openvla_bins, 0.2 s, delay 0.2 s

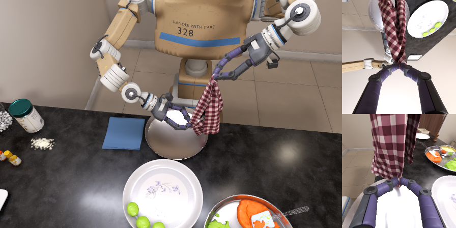R 65 33 899, 86 45 25, -25 79 -56, 0, tips 0 -8 144, 0 8 145. L 132 -112 685, -71 45 53, 4 79 -62, 0, tips 0 8 148, 0 -8 148. Camera 867, 0 -59 -81

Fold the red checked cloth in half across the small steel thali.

128 128 128 128 128 128 0 128 128 128 128 128 128 128 128 128 128 128 128 0 128 128 128 128 128 128
